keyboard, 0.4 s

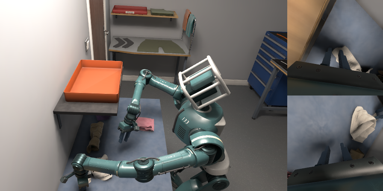R -69 932 890, -26 93 -26, -68 -36 -64, 34. L -255 1014 638, -4 100 7, -36 -8 93, 23. Base. Camera 1028, 3 56 83, 100 -6 0

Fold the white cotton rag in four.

L> a2 w3 i2 j1 x8
